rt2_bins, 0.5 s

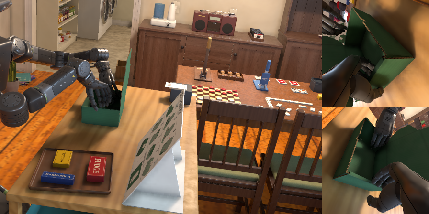R 548 103 97, 31 -1 -95, 9 100 1, 30, tips 15 24 124, 21 69 126, 4 70 125, -12 70 121, -27 72 109. L 518 356 39, 46 23 -86, -25 96 13, 33, tips 15 -28 125, 21 -79 125, 4 -74 125, -13 -66 123, -28 -66 109. Base. Camera 1125 -1404 779, -19 91 -38, 96 25 12

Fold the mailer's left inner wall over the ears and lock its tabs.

0 128 128 128 128 128 128 167 128 128 128 128 128 128 128 128 128 128 128 128 128 128 128 127 131 128 128 128 128 241 131 104 117 127 142 125 128 135 126 128 119 128 128 120 128 128 128 128
